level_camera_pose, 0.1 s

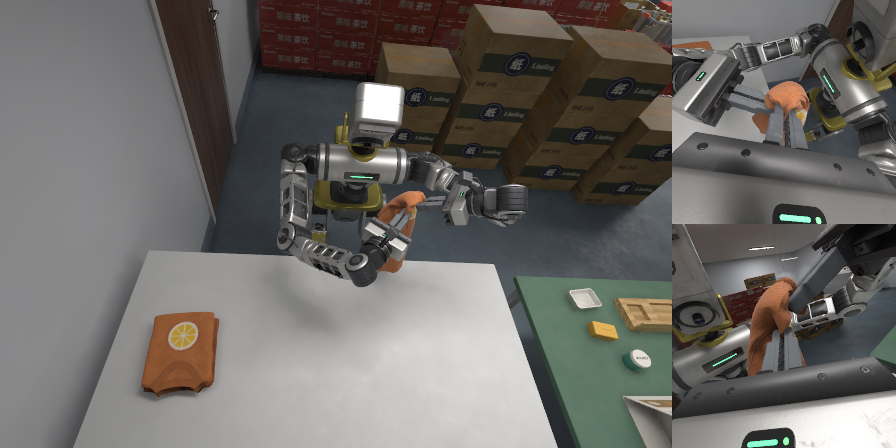R 248 674 576, 59 -4 81, 81 -1 -59, 4. L 282 635 581, -72 58 38, 47 0 88, 5. Base. Camera 1892, 8 78 62, 100 -10 0
R562669394559496581581499441004 L571659395428558538547500588005 B500500500

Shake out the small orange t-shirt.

R562668394560496580580499440005 L571659395427558537545500589024
